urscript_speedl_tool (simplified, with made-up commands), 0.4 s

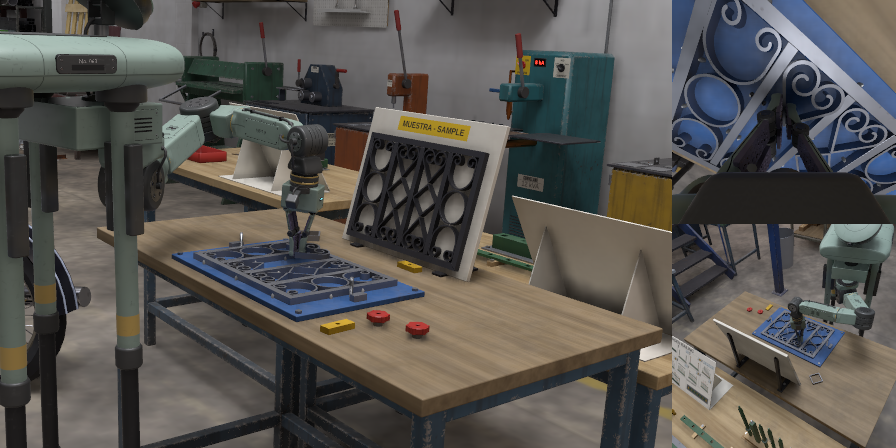R -65 472 1865, -5 100 8, 96 7 -28, 3. Base. Camera 1359, 1 22 98, 100 -4 0

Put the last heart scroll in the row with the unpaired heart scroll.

speedl(in_tool([0.000, 0.002, 0.022, -0.09, -0.07, 0.00]), a=5)
rq_move(255)
set_base([0.000, 0.000, 0.000])
